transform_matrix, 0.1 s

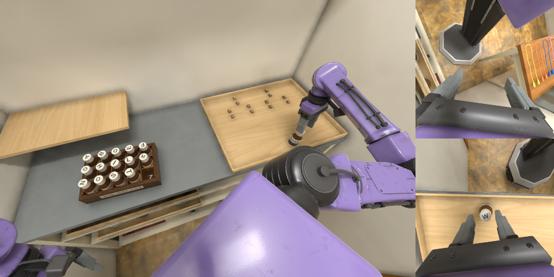R 132 -623 122, -17 5 -98, 23 97 1, 46. L 239 200 165, -50 1 -86, -54 77 32, 94. Base. Head -44 55. Camera 102 -50 641, 41 -40 -82, -69 -72 0
right matrix: -0.958 0.233 -0.169 0.132 0.228 0.973 0.047 -0.623 0.176 0.007 -0.984 0.122; gripper: 0.046
left matrix: -0.671 -0.545 -0.503 0.239 -0.632 0.775 0.005 0.200 0.387 0.322 -0.864 0.165; gripper: 0.094
base: 0.000 0.000 0.000
head: -0.768 0.963

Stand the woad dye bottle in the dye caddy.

right matrix: -0.958 0.232 -0.171 0.132 0.228 0.973 0.043 -0.623 0.176 0.003 -0.984 0.120
left matrix: -0.671 -0.544 -0.503 0.239 -0.632 0.775 0.006 0.200 0.386 0.322 -0.864 0.165
